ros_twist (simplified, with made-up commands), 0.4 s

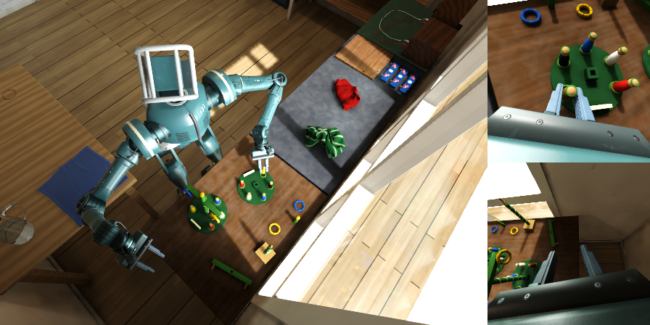R 493 -441 327, 63 20 -75, 31 -95 0, 46. L 418 190 57, 55 -32 -77, -50 -86 -1, 23. Base. Camera 735 -302 1322, -30 32 -90, 67 74 4

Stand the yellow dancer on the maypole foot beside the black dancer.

right_twist: {linear: {x: 0.000, y: 0.000, z: 0.000}, angular: {x: 0.00, y: 0.00, z: 0.00}}
right_gripper: {position: 0.046}
left_twist: {linear: {x: 0.015, y: -0.007, z: -0.022}, angular: {x: -0.02, y: -0.01, z: 0.00}}
left_gripper: {position: 0.000}
cmd_vel: {linear: {x: 0.000, y: 0.000}, angular: {z: 0.000}}
